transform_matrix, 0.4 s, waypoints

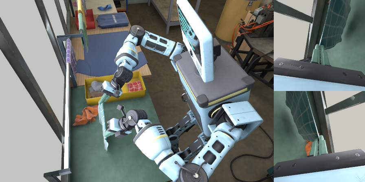R 603 -84 277, 67 18 -72, 73 0 69, 2. L 598 119 274, 67 -16 -72, -73 -1 -68, 2. Base. Camera 564 574 1086, -16 -64 -75, -97 22 2
right matrix: -0.124 0.728 0.674 0.603 0.984 0.002 0.178 -0.084 0.128 0.685 -0.717 0.277; gripper: 0.002
left matrix: -0.101 -0.731 0.675 0.598 -0.987 -0.012 -0.161 0.119 0.126 -0.682 -0.720 0.274; gripper: 0.002
base: 0.000 0.000 0.000

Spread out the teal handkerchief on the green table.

right matrix: -0.108 0.772 0.626 0.569 0.986 0.002 0.168 -0.084 0.128 0.636 -0.761 0.241; gripper: 0.000
left matrix: -0.084 -0.776 0.625 0.563 -0.989 -0.013 -0.150 0.120 0.125 -0.631 -0.766 0.239
